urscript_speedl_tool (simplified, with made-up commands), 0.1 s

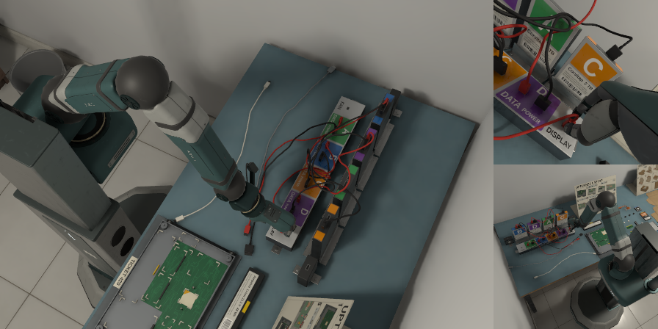R -10 1377 498, 5 100 1, 88 -4 -47, 0, tips 16 39 123, 18 56 124, 7 45 63. Base. Camera 1431, -7 89 45, 100 7 0

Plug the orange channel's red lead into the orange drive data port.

speedl(in_tool([0.000, 0.000, -0.014, 0.00, 0.00, 0.00]), a=5)
rq_move(255)
set_thumb([0.000, 0.000, 0.000])
set_index([0.000, 0.000, 0.000])
set_middle([0.000, 0.000, 0.000])
set_base([0.000, 0.000, 0.00])
